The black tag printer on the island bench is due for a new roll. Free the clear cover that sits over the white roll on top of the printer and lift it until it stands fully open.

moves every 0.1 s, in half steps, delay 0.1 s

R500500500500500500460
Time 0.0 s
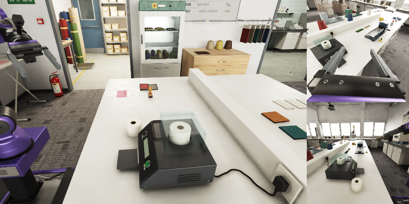C528 R421538368567537436431502428080e301525367

R517510499508502501460
R544524502521504501460
R573540503531506502472
R592548504539508503500
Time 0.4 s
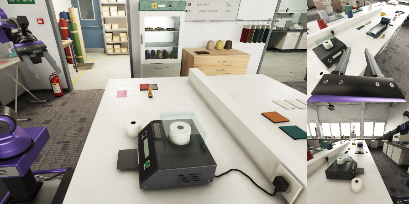C528 R427541368566544439429508430036e305522369

R600554504546510503500e587464531
R602556505547510503500e591470524
R601556507547508503500e594476523
R601558509548508501500e591480537
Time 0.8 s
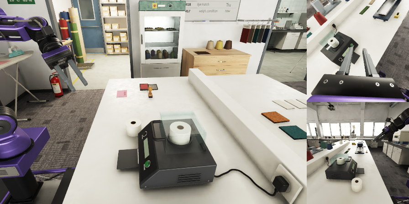C528 R448553369560564452424527441029e323515376

R596556509546508501500e588484557
R592554508542508501500
R586550508540508501500
R582548509538508500500
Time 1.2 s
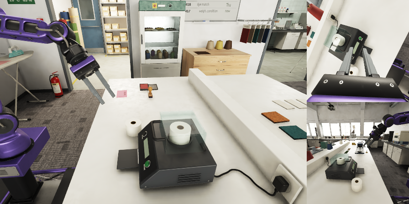C528 R468565371556578471419542459029e342511388

R580548506538508500500e605520576
R587556506542508501500
R589566507546508503500
R575564509540506501500
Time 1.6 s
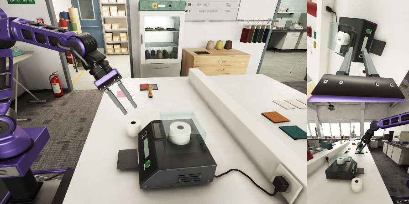C528 R486576373553584491416550478029e365515405

R552554507532506500500
R527530507520504498500
R511512504509500499500
hold
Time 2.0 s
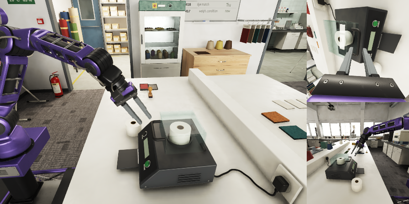C528 R496585374553585505416553491029e381521404

hold
R510522501
R521542501
R527552501
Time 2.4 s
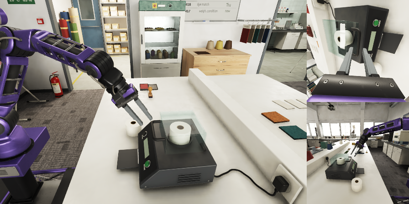C528 R497588374553585506416553491029e383522404

R525544502
R521536501
R516528501
R512518502
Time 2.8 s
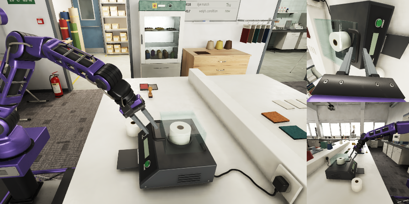C528 R502597375552585506416553491029e389526404

R506512500
hold
R500502500
hold
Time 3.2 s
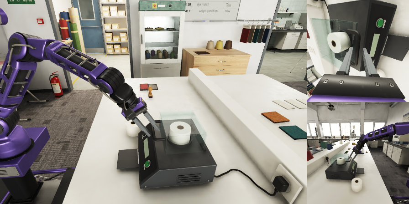C528 R503599375553585506416553491029e391527404

R502500501500502500479
hold
hold
hold
hold
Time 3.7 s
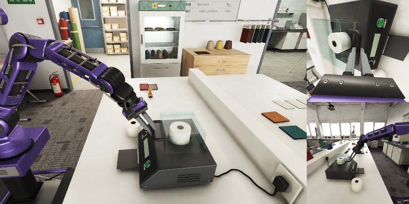C528 R504599375553585505416553491012e391527404

R496500499500500500496
hold
hold
R500492500
R504484499501502496500
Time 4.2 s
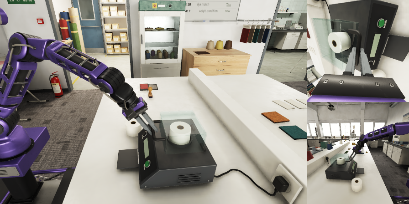C528 R504599375553585505416553490012e391527404

R510468501503502492500
R516454501503502486500e491494503
R527442503502502482500e491492503
R539432505503502478500
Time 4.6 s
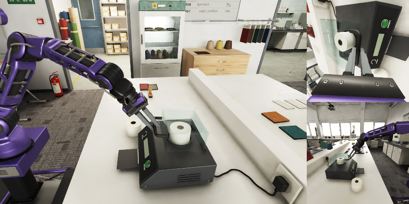C528 R506593375557582507419558490012e390526404

R553426505505502474500
R566426505503504472500
R576428507503504472500
R586434508504502470500
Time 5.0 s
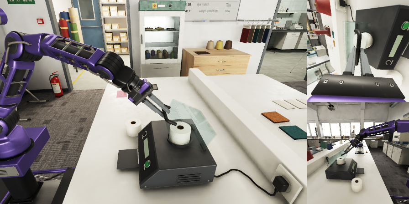C528 R516577376571570508430571492012e389526403

R592442508504502470500
R599452508505502468500
R601464507505504468500
R599476506504504470500e559554488
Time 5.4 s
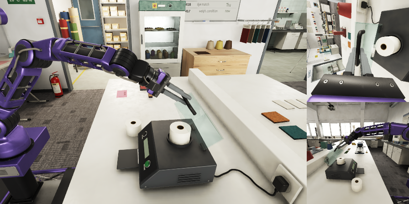C528 R536566378584554510447584494012e398532400

R595486505503502472500
R590496503504502476500
R582504500504502476500
R572508499503502478500
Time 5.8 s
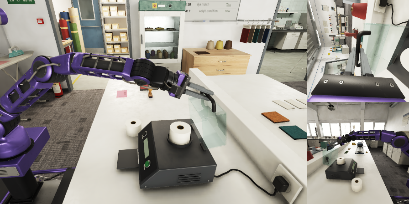C528 R555563381592537510463593496012e410545396

R558512496504502482500
R548512495503504486500
R536510493501504490500
R526508492503504492500
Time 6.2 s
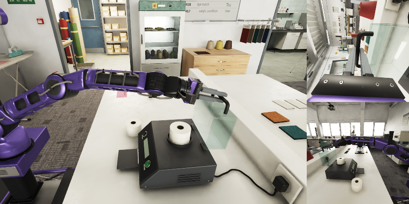C528 R567566383596525511475597496012e420559392

R513504492
hold
R501500490
hold
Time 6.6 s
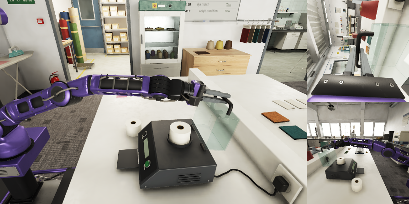C528 R570567383597523511477597497012e423565390

R501500490501502498511
hold
hold
R499500502
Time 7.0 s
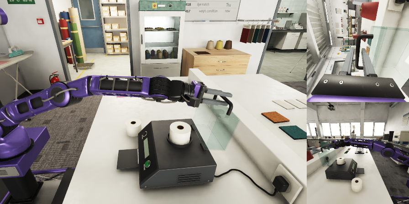C528 R570567382597522510478597497023e423565390

R496498499
R481494500
R461490504499500504500
R435482505497500514500
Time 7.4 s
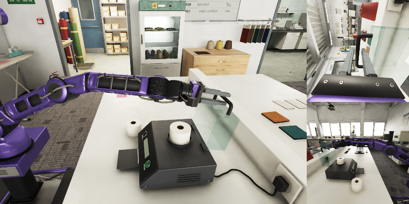C528 R567566381597522510478597498023e421561390

R417476502498498525500
R402472496497498535500e440422541
R398474491495500539540e444436540
R404478491495500539540e454452529
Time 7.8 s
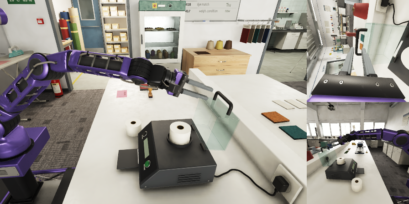C528 R549561381591540510460592495023e408542396

R417482489497500535540e469470517
R451492494497500522540
R484498499499500510529
hold
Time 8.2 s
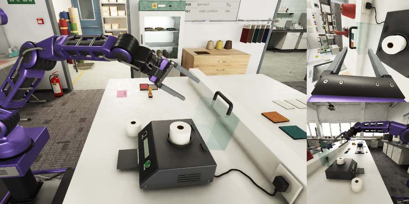C528 R535557379582557509444582494072e400534400

R501502498
hold
hold
hold
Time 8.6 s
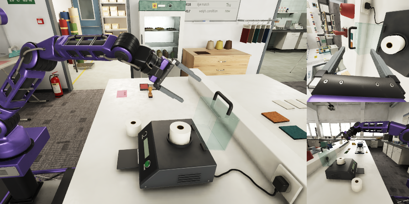C528 R535557379581557509443582494080e401534400

hold
hold
hold
hold
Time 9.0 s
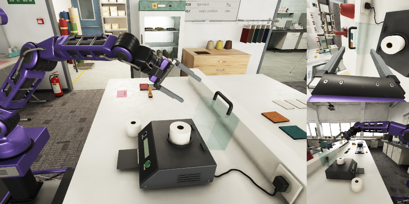C528 R535557379581557509443582494080e401534400

hold
hold
hold
hold
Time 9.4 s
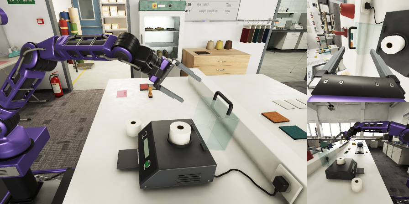C528 R535557379581557509443582494080e401534400

done
